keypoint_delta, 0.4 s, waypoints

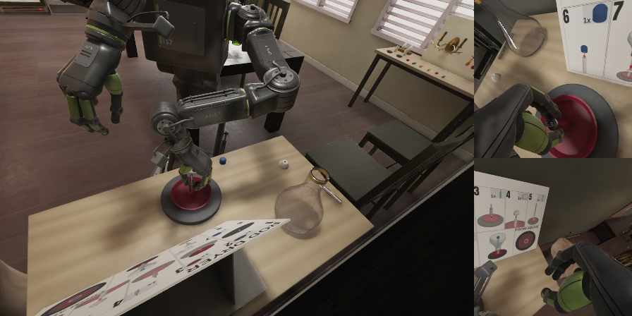R -213 288 345, -1 100 1, -42 0 -91, 19, tips 15 30 124, 24 64 125, 6 64 125, -10 40 66, -21 39 59. L -64 537 401, -21 98 1, -98 -21 6, 14, tips 15 -32 124, 24 -60 125, 6 -61 125, -10 -40 63, -21 -39 56. Base. Camera 1379, 10 71 70, 99 -13 0

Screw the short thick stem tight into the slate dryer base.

R500500500502500504498500495t499500500i500500500m500499500r500500500l501500500 L496499489523503530492497514t501487496i499506498m500506498r500500496l500500497 B500500500
